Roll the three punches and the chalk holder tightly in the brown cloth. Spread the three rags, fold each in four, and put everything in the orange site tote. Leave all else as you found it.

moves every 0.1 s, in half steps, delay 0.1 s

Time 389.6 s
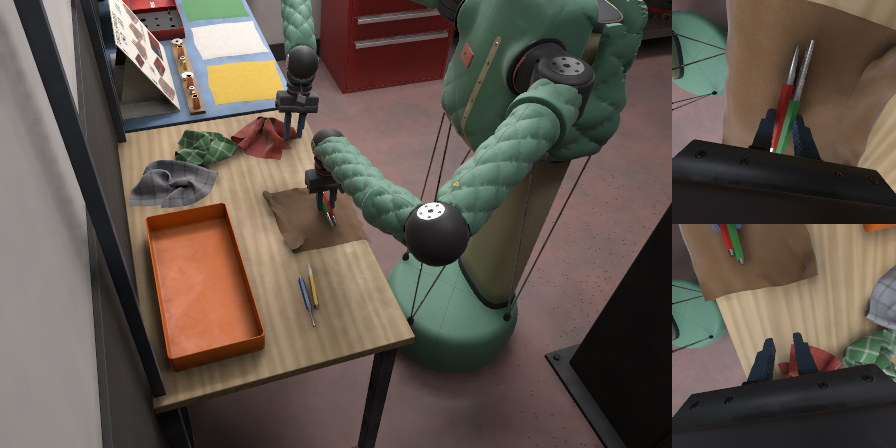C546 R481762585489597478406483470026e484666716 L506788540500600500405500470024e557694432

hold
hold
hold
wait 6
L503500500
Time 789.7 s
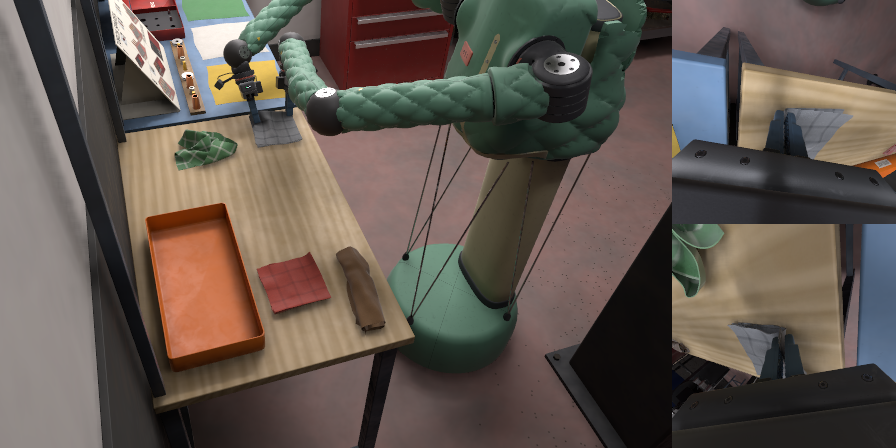C546 R450789637528585456481550584005e514705754 L475789649498592461534464413004e508714551

hold
R501498499503500500510 L503496497499500499510
R503498497503500500508 L503496497500500500509
L503496500500500500500
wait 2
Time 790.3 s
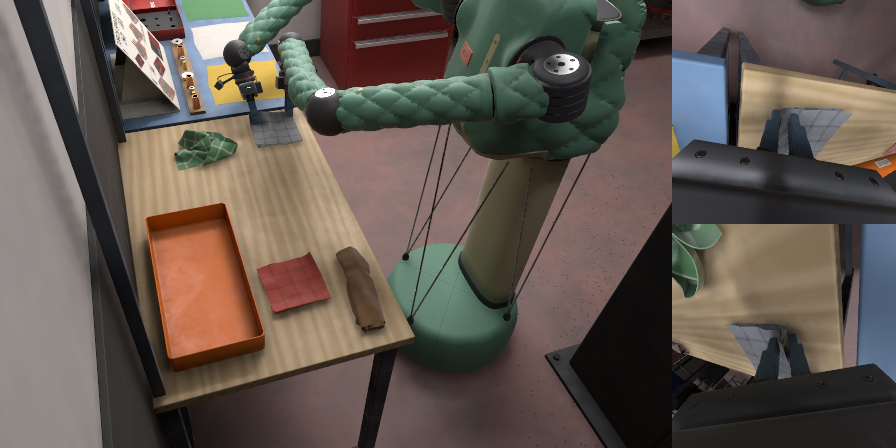C546 R450789637528586456481549585013e513705753 L475789649498592460533463413013e508714551

hold
R503494500 L503496497
R503492500
hold
R503494497 L503496500
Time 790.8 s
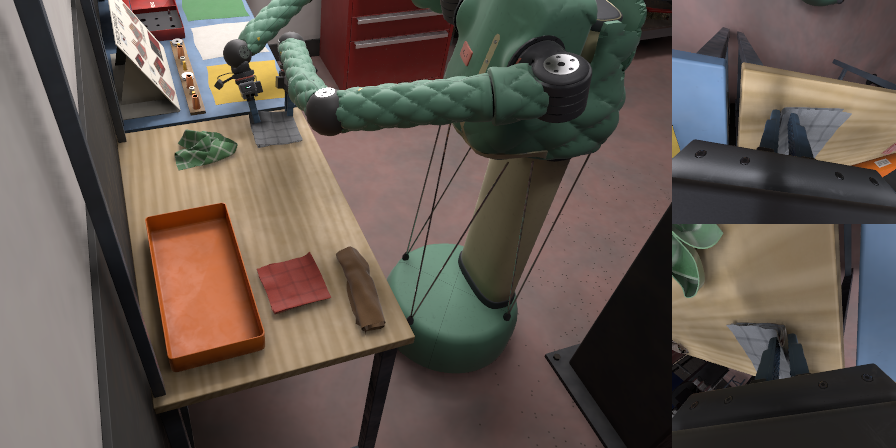C546 R450788637528586457481549585013e513705753 L475789649498592460534463413013e508714551

hold
hold
R503496500 L503496497
hold
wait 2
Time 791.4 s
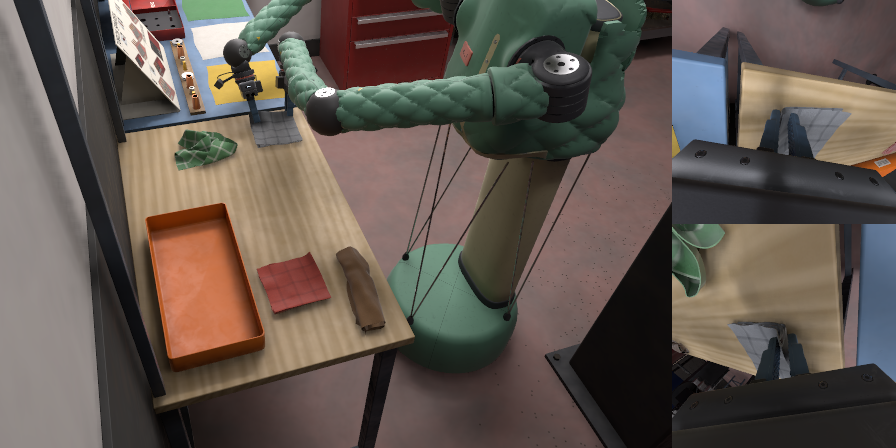C546 R450788637528586457481549585013e513704754 L475789649498592460534463413013e508714551

R501496499 L503496500
R501494501 L501494501
R499490504 L503492503e501494517
R499486507 L503488503
R498484509499500501500 L503486505
R498482509 L502484507
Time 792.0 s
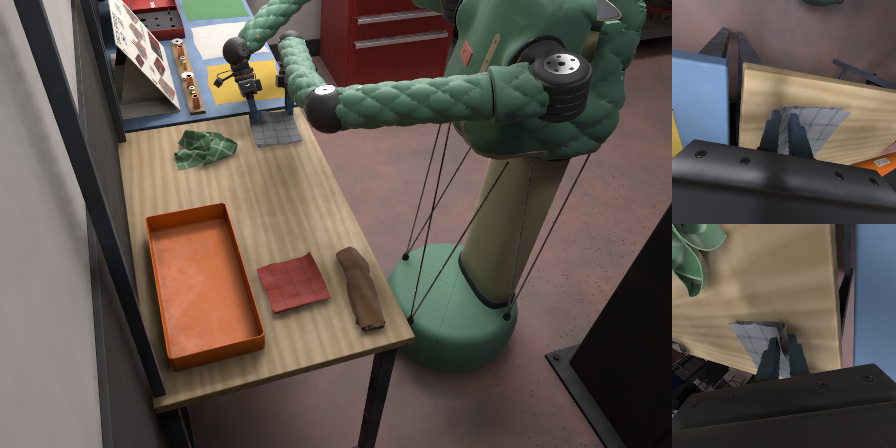C546 R449787638528586457481549585013e514704754 L475787650498592460533463413013e508712551

R496482510 L502484507
R496482510 L502484507
R496482510 L503484508
R496480510 L503482508
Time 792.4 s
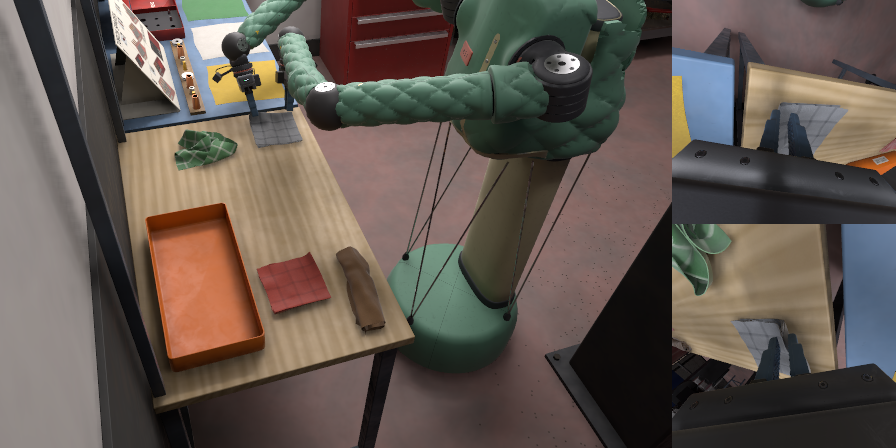C546 R448784641527586456481550585013e515703755 L474785651498592460534463413013e508711553

R496482510 L503484508
R496482510 L502484507
R496482510 L503484505
R496484507 L502486504
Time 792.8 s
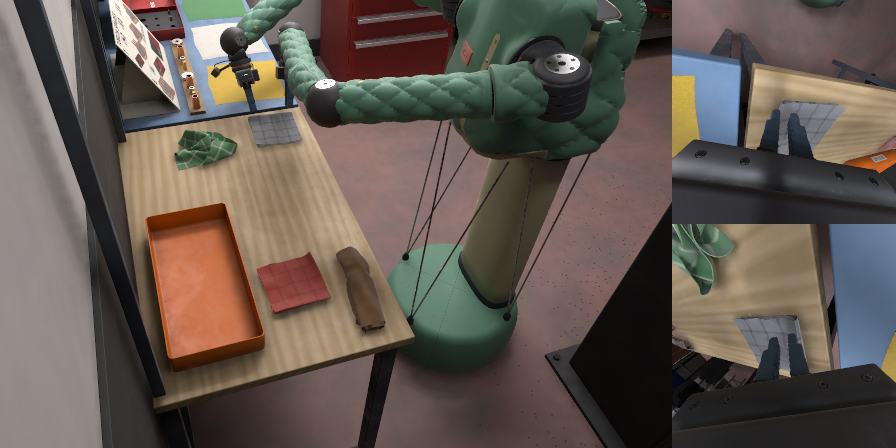C546 R447781643527586456481550585013e516702756 L474782653498592460534463413013e508710554

R499488504499500499500 L503490503
hold
L503496500
hold
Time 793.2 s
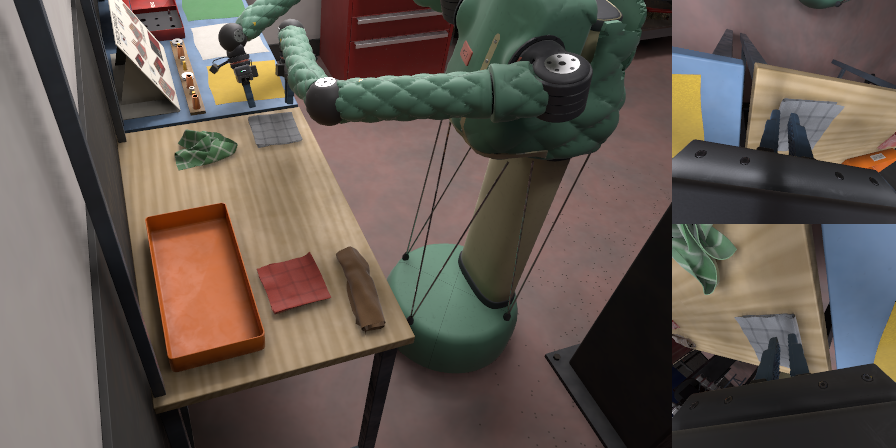C546 R446779645528585455481550584013e517701757 L474781654498592460534463413013e508709555

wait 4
R501496499 L503496497
hold
hold
hold
R501488501500498503515 L504490493503500503521
R499478504497496506500 L503482484506500503500
R493458510492490509500e502486504 L501466466513502501500
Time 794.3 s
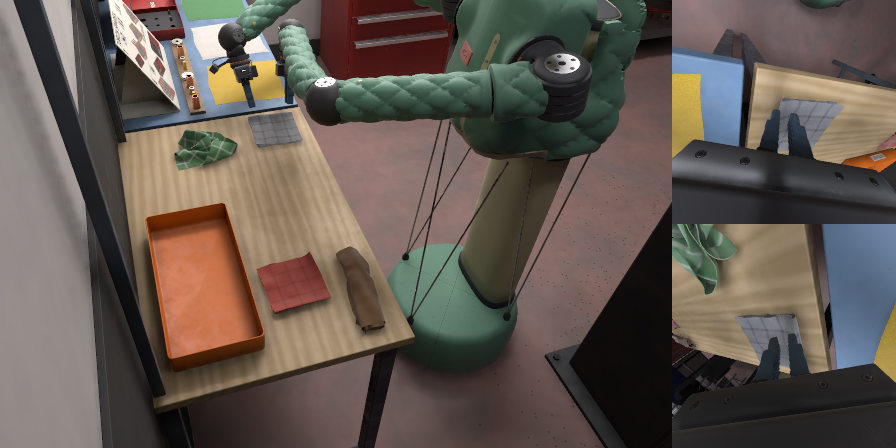C546 R446778645528585455481550584016e517701757 L475780654498592461534464413013e508709554

R489442515488484513500e506482508 L503452452517502499500
R488434513487480518500e509490508 L501442439521502500500
R493440510484476518500e509494508 L501440436523502499500
R499454507484476518500e506496505 L495448431520502499500
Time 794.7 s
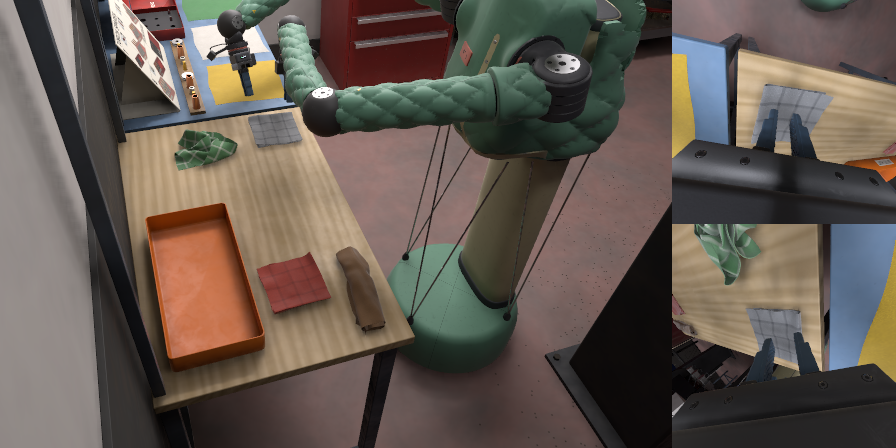C546 R443768647525584452467554578028e519697760 L474771645496596472533474409029e506707538

R502468504483476519500e507506504 L486460426517502499500
R505478497481474518500e506508503 L477472420514500499500
R510482495481474518500 L473484416513500498500
R510482495481476518500 L470490411511500497500
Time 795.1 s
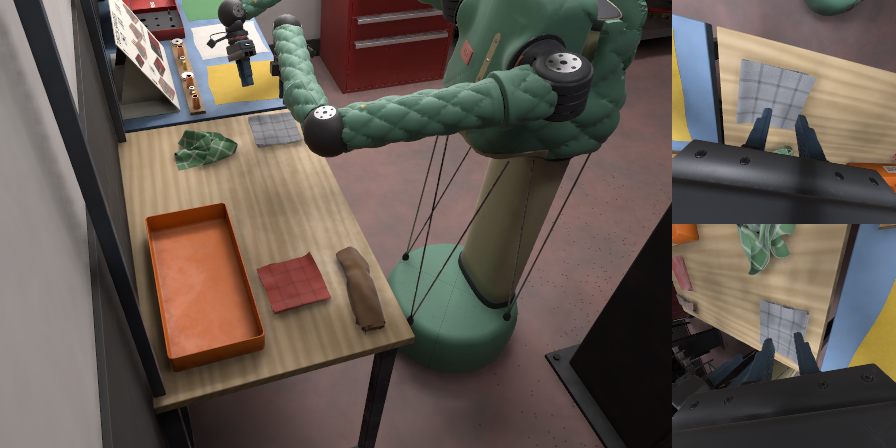C546 R443761648523581446447557563028e523696762 L471763630496599484531486406034e508705517

R510480495482476517500 L468488412510500498500
R511480494482476517500 L471488412510500498500e519500428
R512482492483476519500 L470486414510500498500e520502432
R514484488481478521500 L467486414510500498500e523506435
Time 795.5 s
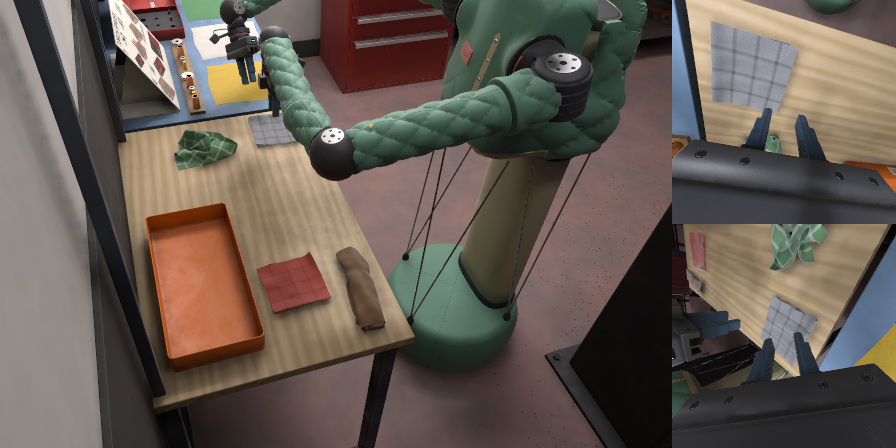C546 R445758647523576440431556545028e525696764 L465761612498600492531493405034e512706498

R515486481480480519500 L467488420510500498500e523506445
R519492476480480519500 L455494430508500500500
R520492475478480521500 L440498441
R520492472478480521500 L427502459503500500500
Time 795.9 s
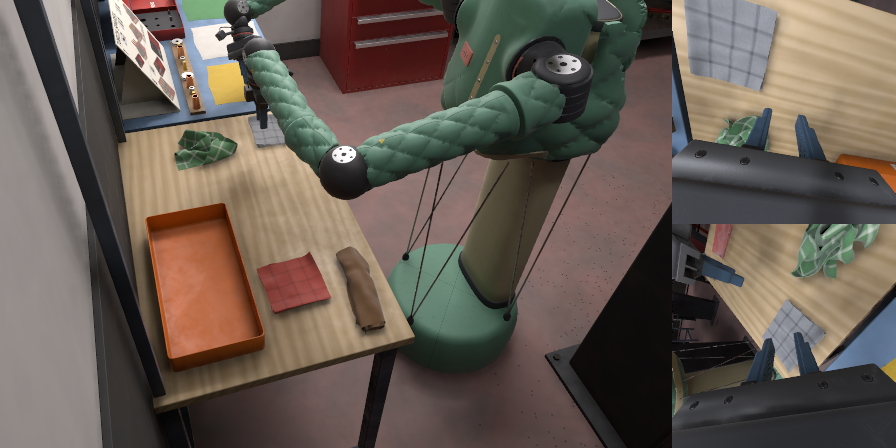C546 R447756644522571433417550525028e527697766 L456760595499600499531500405034e517706484

R518492474477480520500 L418506472
R520494472477480520500e491510492 L414508476e481498542
R521492473478480521500 L409508475e480492546
R521490471478482521500 L409506475
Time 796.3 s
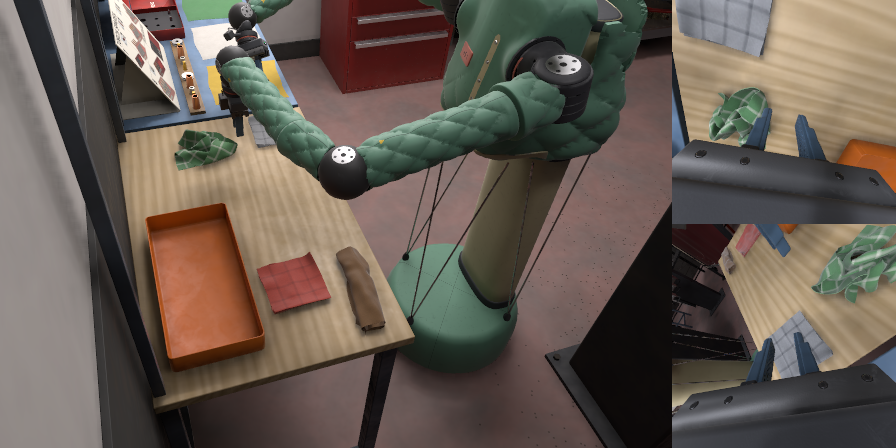C546 R451755638523563426408540505028e528699766 L439761588500600501531501405034e516706487

R524492470478482521500 L411506474
R524492468477482520500 L414510479
R525492463476482521500 L416516483500500500500
R526494456474484520500 L422528497500498497500
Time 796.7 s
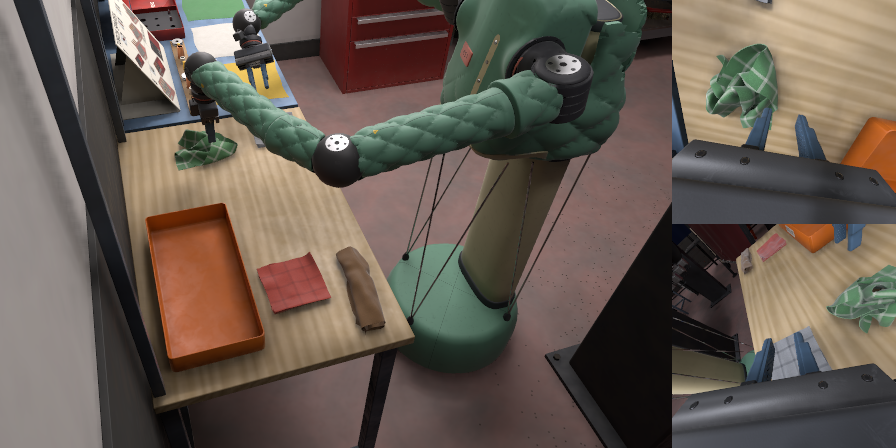C546 R455754632525554420404525487028e528700766 L420764583500600501531501405034e513705495

R528496450474486520500 L425538508501494496500
R527498452475488518500 L434542516501494496500e474512627
R526496456478490515500 L441542517501494496500e479506634
R518496468485492511500 L460528512500496497500e486506617
